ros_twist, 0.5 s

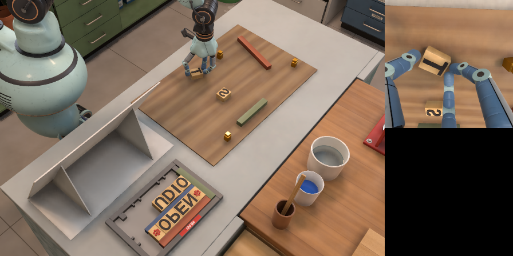R 269 -471 32, -1 -1 -100, 83 -56 0, 36, tips 0 -58 147, 9 5 146, -8 5 147. Base. Camera -647 -1108 1116, 49 37 -79, 61 -80 1

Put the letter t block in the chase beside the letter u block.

twist: {linear: {x: 0.000, y: 0.000, z: 0.000}, angular: {x: 0.00, y: 0.00, z: 0.00}}
gripper: {position: 0.027}
thumb: {thumb_x: 0.000, thumb_y: 0.027, thumb_z: -0.001}
index: {index_x: 0.000, index_y: 0.000, index_z: 0.000}
middle: {middle_x: 0.000, middle_y: 0.000, middle_z: 0.000}
cmd_vel: {linear: {x: 0.000, y: 0.000}, angular: {z: 0.000}}
